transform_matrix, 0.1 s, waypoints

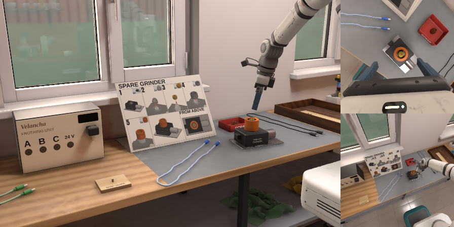R 613 -33 188, 21 10 -97, 69 -72 8, 110. Base. Camera -434 893 525, 86 -44 -27, -46 -89 -2
matrix: 0.692 0.691 0.209 0.613 0.688 -0.719 0.096 -0.033 0.217 0.077 -0.973 0.188; gripper: 0.110
base: 0.000 0.000 0.000

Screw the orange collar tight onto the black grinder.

matrix: 0.726 0.621 0.297 0.599 0.612 -0.780 0.134 -0.034 0.314 0.084 -0.946 0.205
